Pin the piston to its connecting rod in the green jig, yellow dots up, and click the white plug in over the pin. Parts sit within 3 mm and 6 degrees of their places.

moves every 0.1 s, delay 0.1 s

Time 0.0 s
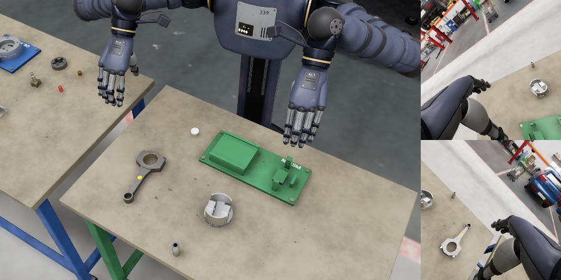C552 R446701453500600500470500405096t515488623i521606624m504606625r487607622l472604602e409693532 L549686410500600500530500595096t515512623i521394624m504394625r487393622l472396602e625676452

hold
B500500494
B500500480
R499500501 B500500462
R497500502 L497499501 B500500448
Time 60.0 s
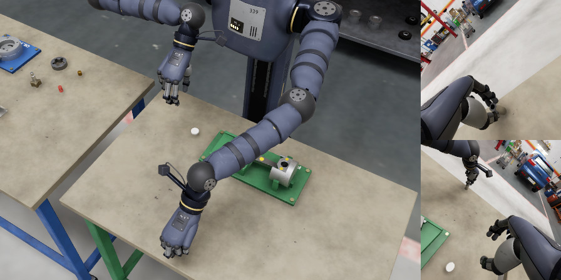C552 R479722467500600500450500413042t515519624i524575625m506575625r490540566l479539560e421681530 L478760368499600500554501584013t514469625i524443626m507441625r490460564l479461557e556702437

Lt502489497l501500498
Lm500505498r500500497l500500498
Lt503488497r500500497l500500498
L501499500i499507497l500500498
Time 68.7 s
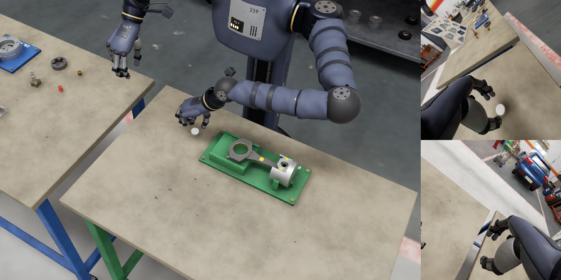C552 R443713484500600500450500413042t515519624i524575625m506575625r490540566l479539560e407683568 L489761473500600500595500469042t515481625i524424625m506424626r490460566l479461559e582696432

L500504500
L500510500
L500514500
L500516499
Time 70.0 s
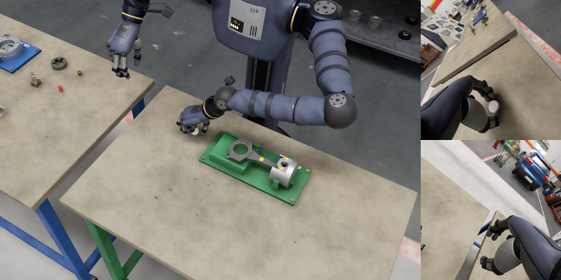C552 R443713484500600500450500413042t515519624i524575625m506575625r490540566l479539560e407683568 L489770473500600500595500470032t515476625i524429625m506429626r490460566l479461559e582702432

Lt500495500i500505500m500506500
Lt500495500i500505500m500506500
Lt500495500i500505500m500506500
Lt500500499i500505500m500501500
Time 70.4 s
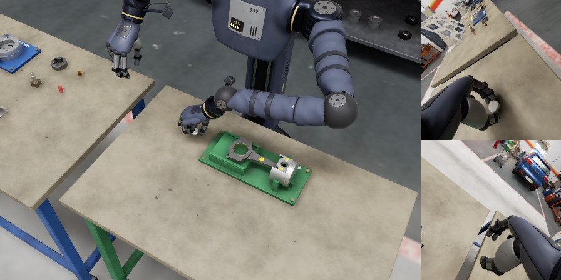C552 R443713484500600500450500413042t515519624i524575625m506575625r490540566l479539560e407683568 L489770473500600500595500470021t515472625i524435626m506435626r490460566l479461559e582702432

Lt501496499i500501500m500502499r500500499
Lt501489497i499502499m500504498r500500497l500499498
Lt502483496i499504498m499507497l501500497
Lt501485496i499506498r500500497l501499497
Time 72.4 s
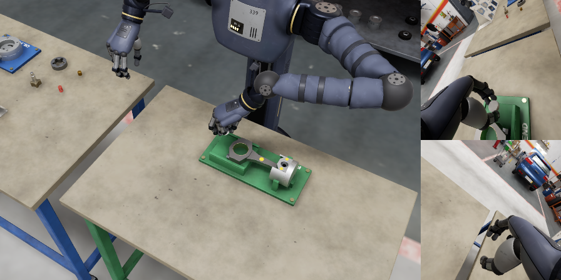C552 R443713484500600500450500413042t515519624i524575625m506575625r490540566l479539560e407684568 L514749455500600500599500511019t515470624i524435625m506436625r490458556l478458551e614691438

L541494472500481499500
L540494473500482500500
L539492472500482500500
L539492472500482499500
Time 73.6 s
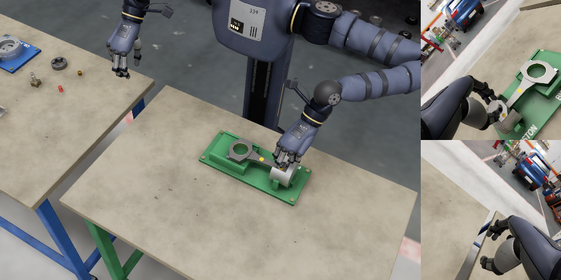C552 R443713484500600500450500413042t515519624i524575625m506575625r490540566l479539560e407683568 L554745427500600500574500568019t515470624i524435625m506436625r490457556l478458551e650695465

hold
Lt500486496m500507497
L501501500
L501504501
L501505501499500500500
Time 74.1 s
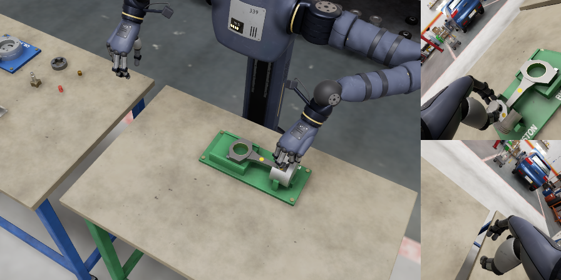C552 R443713484500600500450500413042t515519624i524575625m506575625r490540566l479539560e407683568 L554745427500600500574500567019t514470624i524436625m506436625r490457556l478458551e650695465

L501505500
L501505500
L500504500
L500504501
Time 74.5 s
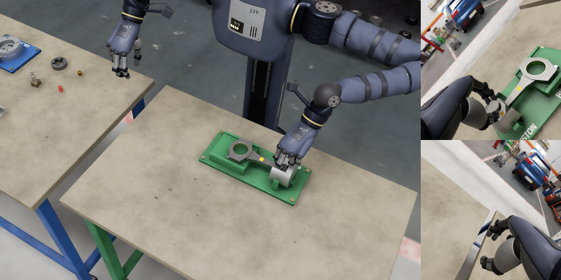C552 R443713484500600500450500413042t515519624i524575625m506575625r490540566l479539560e407683568 L555748427500600499574500567019t514470624i524436625m506436625r490457556l478458551e650696466

L500504501
hold
hold
hold
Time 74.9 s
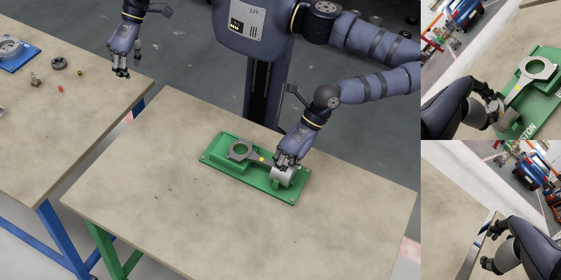C552 R443713485500600500450500413042t515519624i524575625m506575625r490540566l479539560e407683568 L555749427500600499574500567019t514470624i524436625m506436625r490457556l478458551e650696466

R500500500 Lt501493498i499504499m500504499
Lt500499500i500500501m500501500
Lt500502500i500498500m500499500
Lt500503500i500497500m500497500
L500502500t500503500i500496500m500496500
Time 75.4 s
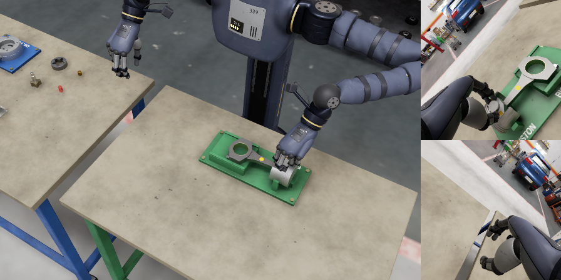C552 R443713485500600500450500413042t515519624i524575625m506575625r490540566l479539560e407683568 L554749427500600499574500567021t514471625i524435626m506435626r490457556l478458551e650696466

Lt501507500i500494500m500494500r500501502l500501501
Lt501507500i500493499m500494499r500503503l501503503
Lt502508500i500494499m500495499r500502506l501502505
Li500495500m500496500r500501504l500501503
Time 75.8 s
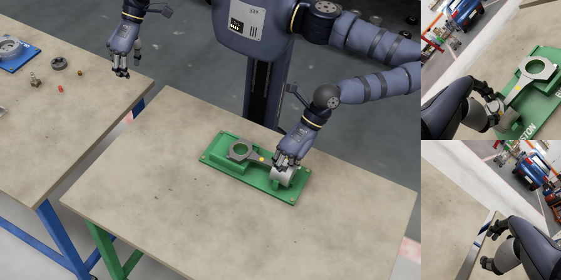C552 R443713485500600500450500413042t515519624i524575625m506575625r490540566l479539560e407683568 L554749427500600499574500567032t514476624i524430625m506430625r490459558l478460552e650696466

Li500501500m500499500r500500503l500500502
Lt500499500m500499501r500500502l500500502
Lt500497500i500503500r500500502
Lr500500502
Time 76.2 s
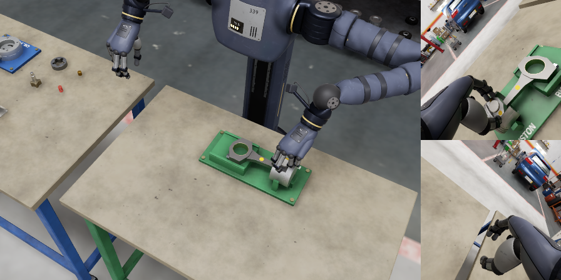C552 R443713485500600500450500413042t515519624i524575625m506575625r490540566l479539560e407683568 L554749427500600499574500567038t515480624i524427625m506428624r490460562l478461556e650696466

Lm500500501r500500502l500500502
Lr500500502
L500498499t500496500i500501500m500501500
L499493499t500492499i500503500m500503499r500499498l501500499
L499490499t499501500i500500501m500501500r500500501l501500501
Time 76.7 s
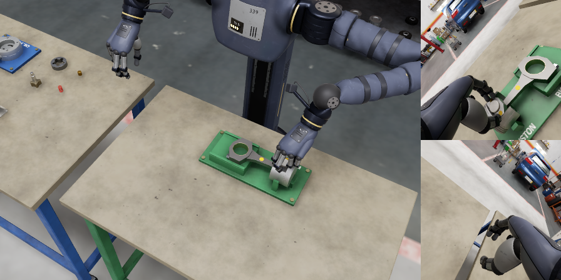C552 R443713485500600500450500413042t515519624i524575625m506575625r490540566l479539560e407683568 L555749427500600499574500567034t516477624i524429625m506428625r490460565l478461559e650696466

L500490500i500499500
L500492500t500498501i500504500m500504501
L500495500t500497500i500506500
L500497500t500495500i500505500m500505500
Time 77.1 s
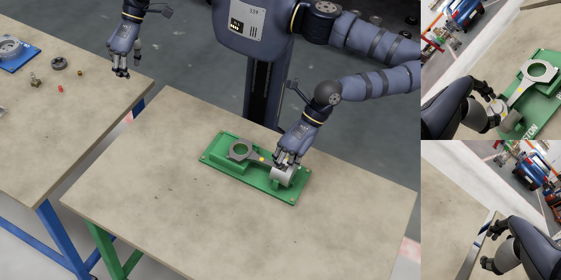C552 R443713485500600500450500413042t515519624i524575625m506575625r490540566l479539560e407683568 L554745427500600499574500568031t515476624i524430625m506430625r490460566l479461559e650695466

L500498500t500495500i500505500m500506500
Li500505500m500506500
Lt500496500i500505500m500505500
L500501500t500496500i500505500m500506500
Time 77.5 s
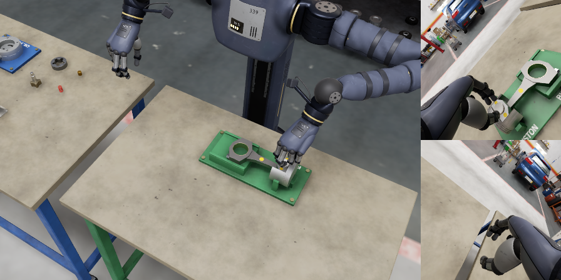C552 R443713484500600500450500413042t515519624i524575625m506575625r490540566l479539560e407683568 L554744427500600499574500567017t515470624i524437625m506438626r490460566l479461560e650695466

Lt500496500i500505500m500506500
L500502500t500496500i500505500m500506500
L500502500t500495500i500506500m500506500
Rt500505500i500495500m500495500 L500502500t500495500i500506500m500505500
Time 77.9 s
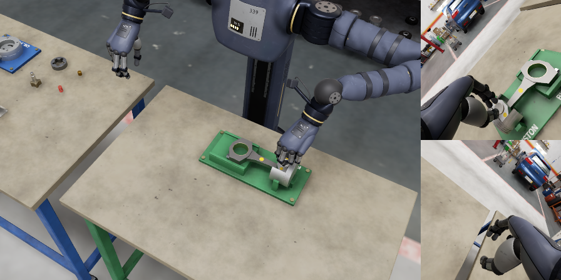C552 R443713484500600500450500413042t515519624i524575625m506575625r490540566l479539560e407683568 L554744427500600499574500567006t515465624i524443626m506445626r490460566l479461560e650695466

L500503500t500495500
Ri500495500m500495500 L500504500t500495500
Rt500504500i500495500m500495500 L500504501t500496499i499503499m500502499
Ri500495500m500495500 L500505501t501485494i498508497m499507496r500499498l500500498
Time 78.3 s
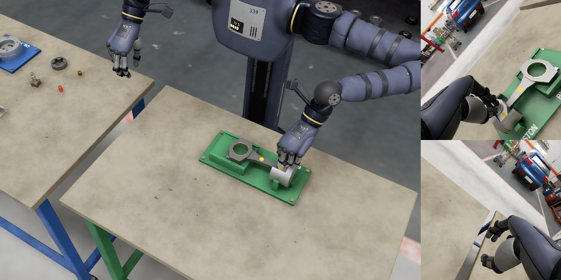C552 R443713484500600500450500413032t515523624i524571625m506571625r490540566l479539560e407683568 L554746427500600499574500567000t516460625i524449626m506449626r490460566l479461560e650695466

Rt500504500i500495500m500495500 L500506500t501483493i498509496m499508495r500500497
Rt500504500i500495500m500495500 L500506500t501490496i499506498m500505497r500500497l501500497
Rt500504500i500495500m500495500 L500507500t502479490i497510495m499510494r500500497
Rt500504500i500495500m500495500 L500508500t505467481i494516491m498515490r500500497l501500497
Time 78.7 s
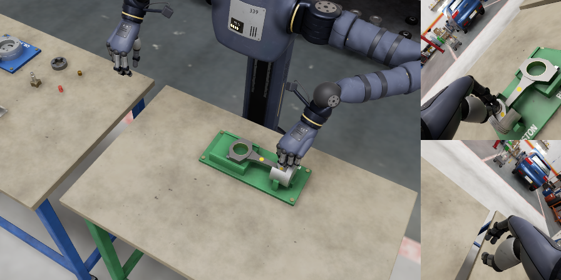C552 R443713485500600500450500413022t515527624i524564625m506564625r490540566l479539560e407683568 L554747427500600498574501567000t515457624i524451625m506451624r490460564l479461557e650695466

Rt500504500i500495500m500495500 L500509500501500500500t505465480i494517491m498516490r500500497
Rt500504500i500495500m500495500 L501509501r500500497l500500498
Rt500504500i500495500m500495500 L502509502t505469482i494514493r500500497l500500498
Rt500504500i500495500m500495500 L502506502l500500498
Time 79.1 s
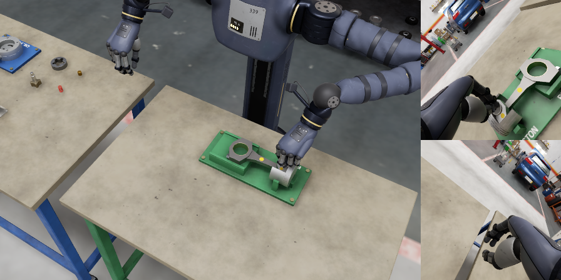C552 R443713485500600500450500413011t515532624i524558626m506558625r490540566l479539560e407683568 L554747426499600498574502567000t515453622i524453624m506453624r491460560l479461554e650695466

Rt500504500i500494500m500495500 L501501502t504475486i495512494m499512492r499499498l500499498
Rt500505500m500495500 L500495502t503477487i495511494m499511493
Rt500505500 L500489501t503477487m499512493r500498499
Rt500505500 L500487501t504473483i493513493m499513491l500499500
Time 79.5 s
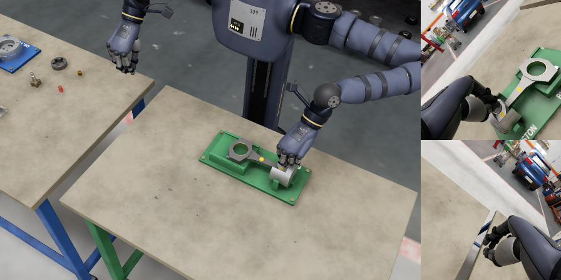C552 R443713484500600500450500413000t515537624i524552626m506552626r490540566l479539560e407684568 L554747427500600499574500568000t516450621i526454624m505454623r490459558l479460552e650696466

Rt500505500 Lt504474484m499513492r500499499l500499499
Rt501509497i498495498m499496497r500500499l500500499 Lt503480489i495511495m499510494r499499498l500499498
Rt502520492i497490496m499490495r500500497l500500498 Lt501489493i497508497m499506497
Rt502522490i496488495m499489494l501500497 Lt499497497i499504499m499502500r500499498l500499498
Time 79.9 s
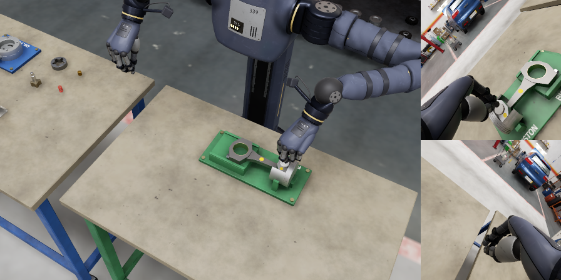C552 R443713485500600500450500413000t515542625i524551626m506550625r490540566l479539559e407683568 L554743427500600499574501567000t516449621i524452625m506454623r490458556l478459551e650695466

Rt502516493i498491496m499492496r500500497l501501497 L500500500t498505501i500500501m500498502r500499498l500499498
Rt500504498i499497499m499499499r500500497 Lt498507501i501497501m501497502
Rt500500499i500499500m499501500r500500497l501501498 Lt498515503i503485503m500502495
Rr500500497l500500498 Lt496534505i500463503m499508477r500502502l500501501
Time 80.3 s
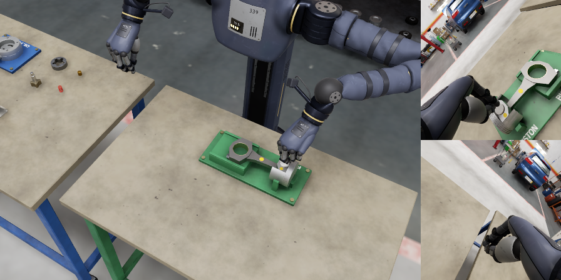C552 R443713485500600500450500413000t516543624i524550625m506549625r490540562l479540556e407683568 L554743427500600499574500567000t515452621i525451625m505454623r490457554l478458549e650695466

Rr500501498l500501498 Lt497554503i498452501m500504461r500502506l501501503
Rr500501499 Lt495545500i492456496m500499463r500502510l501503509
Rr500501500l500500501 Lt500530496r500501507l501502507
Rm500499500r500500501 Lt501513497i494487496
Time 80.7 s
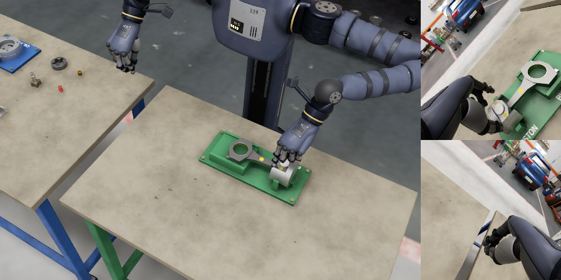C552 R443713484500600500450500413000t515541623i524550626m506550625r490541559l479541554e407683568 L554743427500600499574500567050t512499625i523406628m504460585r490459560l478459552e650695466

Lt502507499i497494498m501498496r500500502l500500502
Rt500503499 Lt502502500i498497499m501498496r500500502l500500502
Ri500498499 Lr500500502
Lt501500500i499500500m500500499r500500502l500500502
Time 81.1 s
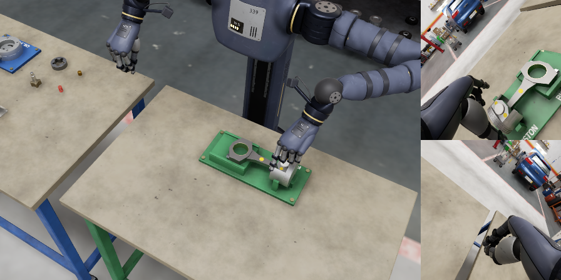C552 R443713484500600500450500413000t515541623i524550626m506549625r490541560l478540555e407683568 L554743427500600499574500567072t514513622i517394624m506456576r490460564l478461558e650695466

Lr500500501
Ri499498499m500499499 Li499500500
hold
Ll501500500
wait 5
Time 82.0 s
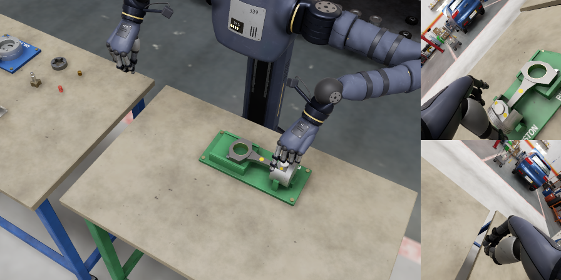C552 R443713484500600500450500413000t515541623i524550625m506549625r490541560l478540555e407683568 L554743427500600499574500567072t515512623i516394624m506456575r490460566l479461560e650695466

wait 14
R506502497499498500500 Lt500489502i499505502
R513505494499495500500 Lt500484501i499511502
R521509490498491500500 Lt501483497i500511501
R529512486497488500500 Lt500487491i500512496
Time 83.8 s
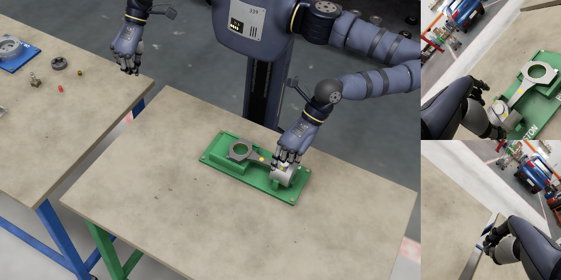C552 R447714483500600499455499411000t515541623i524550625m506549625r490541560l478540555e407684567 L554743427500600499574500567055t515500624i515403626m506456575r490460566l479461560e650695466

R536516482497486500500 Lt501487484i500510492
R542517480497483500500 Lt501490486i501514483
R544518480496482500500 Lt501490491i501511486
R543518480496483499500 Lt500497497i501510491
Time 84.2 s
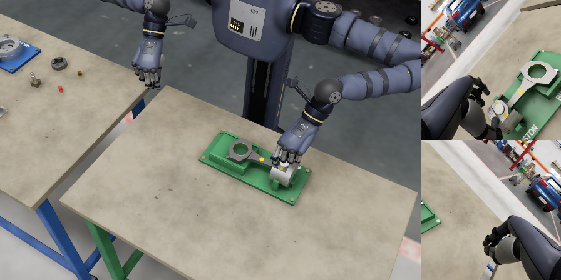C552 R464721474500600494478495403000t515541623i524550625m506549625r490541560l478540555e409687556 L554743427500600499574500568030t516484608i516421613m506456575r490460566l479461560e650695466

R543518480496483499500 Lt500496499i500503498
R543518479496482499500e512509470 Lt500499500
R542518479496482499500e513511471 Lt500496499i501504499m501500498r500500499l500500499
R542516479496482498500 Lt500499500i500502500m501500499r499500500l500501500
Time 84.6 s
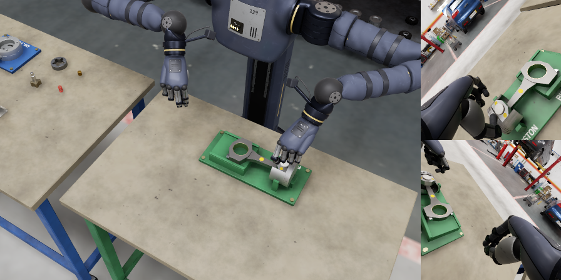C552 R483730464503599489504489401000t515541623i524550625m506549625r490541560l478540555e413692542 L554744427500600499574501567024t516480607i516426608m506456575r490460566l479461559e650696466

R542516479496482498500 Lt500498500i501504499r500500499l500500499
R542516479496483498500 Lt500501500i500499500m500500501r500500501l500500501
R542516479497483498500 Li500499500
R542516478497482497500 Lt500501500
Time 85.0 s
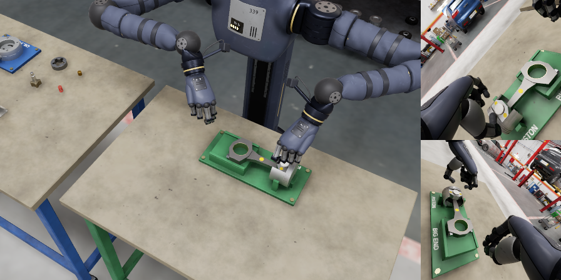C552 R502737455509599486531484406000t515541623i524550625m506549625r490541560l478540555e420698529 L554744427500600499574500567021t516478606i517428607m507456574r490460566l479461559e650695466

R542516478497482497500
R542517479497483497500
R541517479497483497500 L500500500500498500500
R539516479497483497500 L500501500500495500500
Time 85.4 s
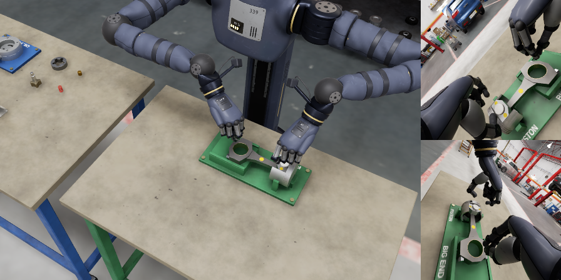C552 R522744445516598486554479419000t515541623i524550625m506549625r490541560l478540555e431704516 L554743427500600499573500568022t516479606i517428607m506456574r490460566l479461560e650695466

R532516482497486497500 L501502500500491500500
R523515487498491498500 L501502500500487501500
R512514493499495499500 L500502500500487500500
R503513498 L499504500501488500500
